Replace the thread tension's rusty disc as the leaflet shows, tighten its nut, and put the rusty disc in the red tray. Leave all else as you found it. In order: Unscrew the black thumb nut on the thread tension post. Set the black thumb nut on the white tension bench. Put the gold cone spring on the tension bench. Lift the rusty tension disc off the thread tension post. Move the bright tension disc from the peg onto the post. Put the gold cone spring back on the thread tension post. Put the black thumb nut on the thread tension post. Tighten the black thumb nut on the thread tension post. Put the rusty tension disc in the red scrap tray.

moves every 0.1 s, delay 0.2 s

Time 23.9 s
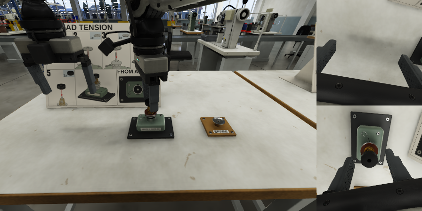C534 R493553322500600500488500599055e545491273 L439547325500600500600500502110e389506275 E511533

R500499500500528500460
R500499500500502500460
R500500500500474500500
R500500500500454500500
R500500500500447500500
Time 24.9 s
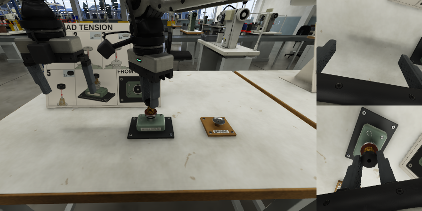C534 R492553321500600500431500572026e548494276 L439547325500600500600500502110e389506275 E511533

R500500500500445500500
R500500500500445500500
R500500500500445500500
R500500500500446500500
R500500500500446500500
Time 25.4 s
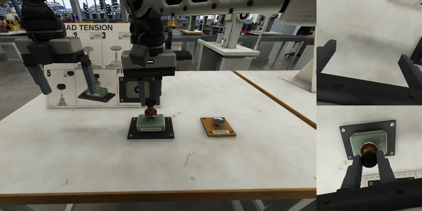C534 R493553321500600500403500476026e551499280 L439547325500600500600500502110e389506275 E511533

R500500500500445500500e502507504
R500500500500445500500
R500500500500445500500
R500500500500445500500
R500500500500445500500
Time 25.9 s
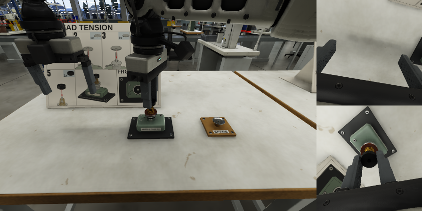C534 R493553321500600500482500402026e553505283 L439547325500600500600500502110e389506275 E511533

R500500500500445500500
R500500500500446500500
R500500500500446500500
R500500500500445500500e500505502
R500500500500445500500
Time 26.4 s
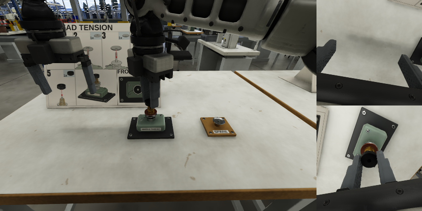C534 R493553321500600500576500435026e554510286 L439547325500600500600500502110e389506275 E511533

R500500500500445500500
R500500500500445500500
R500500500500449500500
R500500500500469500500
R500501500500489500500
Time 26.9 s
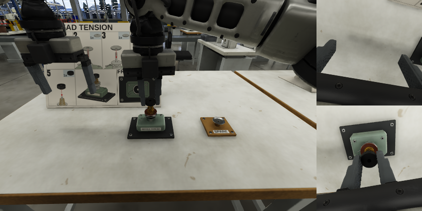C534 R493553321500600500595500532026e554514287 L439547325500600500600500502110e389506275 E511533

hold
hold
R500500500500503500529
R500500500500510500500
R500500500500528500500
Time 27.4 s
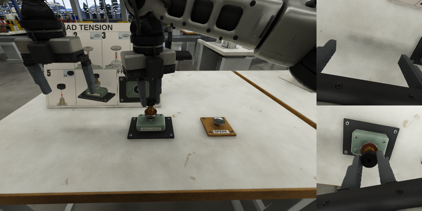C534 R493553321500600500592500539038e554514287 L439547325500600500600500502110e389506275 E511533

R500500500500545500500
R500500500500553500500e500491497
R500500500500555500500
R500500500500555500500
R500500500500555500500
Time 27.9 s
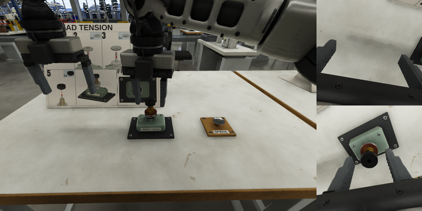C534 R492553322500600500592500461055e554511286 L439547325500600500600500502110e389506275 E511533

R500500500500555500500
R500499500500554501500
R500500500500554500500e500489494
R500500500500555500500
R500499500500555500500
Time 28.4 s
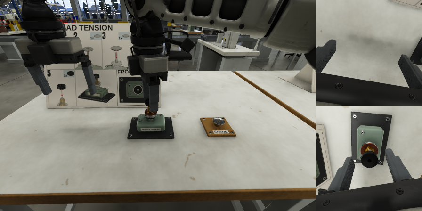C534 R493553322500600500512500401055e553507284 L439547325500600500600500502110e389506275 E511533

R500500500500554500500
R500500500500554500500
R500500500500555500500
R500500500500555500500
R500500500500555500500e495488492
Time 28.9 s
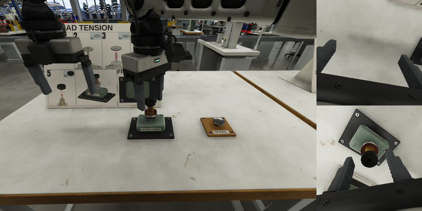C534 R493553322500600500420500440055e553502282 L439547325500600500600500502110e389506275 E511533

R500500499500555500500
R500499500500554500500
R500500500500554500500
R500500500500555500500
R500500500500555500500
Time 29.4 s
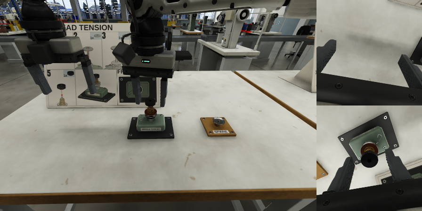C534 R493553322500600500408500539055e550496277 L439547325500600500600500502110e389506275 E511533

R500500500500554500500
R500500500500554500500
R500500500499555500500e488490490
R500500500499555500500
R500499500500550500460
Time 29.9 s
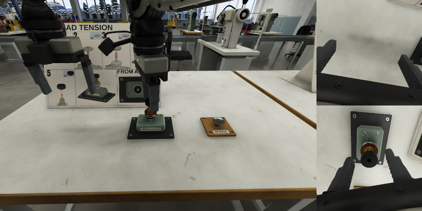C534 R493553321500600500478500597055e547492274 L439547325500600500600500502110e389506275 E511533

R500499500500528500460
R500500500500501500462
R500500500500474500500
R500500500500454500500
R500500500500446500500
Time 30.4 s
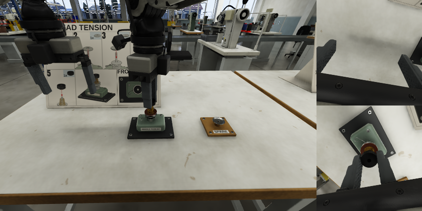C534 R493553321500600500516500599027e544490271 L439547325500600500600500502110e389506275 E511533

R500500500500446500500
R500500500500446500500
R500500500500445500500
R500500500500445500500
R500500500500445500500
